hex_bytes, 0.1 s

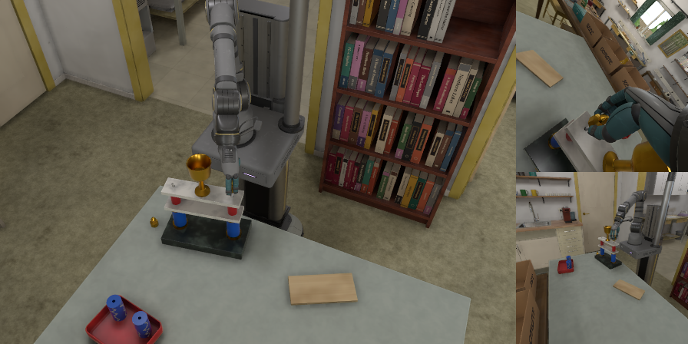R -63 915 813, 0 100 0, -1 0 -100, 17, tips 13 23 105, 18 53 106, 3 53 105. Base. Camera 1954, 0 73 69, 100 0 0

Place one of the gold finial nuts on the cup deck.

7F67FD820800800800F6B800800800800800800800800800800800800
